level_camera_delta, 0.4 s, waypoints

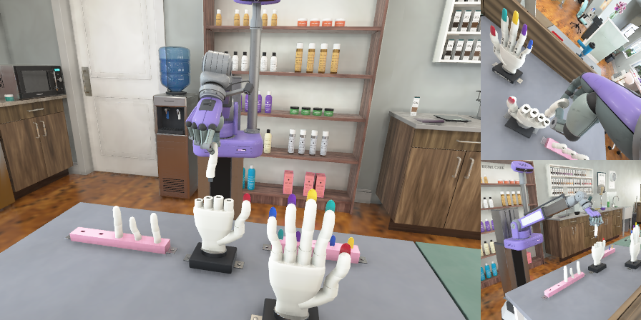R -62 211 662, 2 100 3, -20 4 -98, 0, tips 18 33 104, 18 62 104, 7 32 69, -8 28 64, -17 31 56. Base. Camera 1317, 1 32 95, 100 -3 0

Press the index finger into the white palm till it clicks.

R548516490500500499500t500505497i501493496m500500501r500500499l501500500
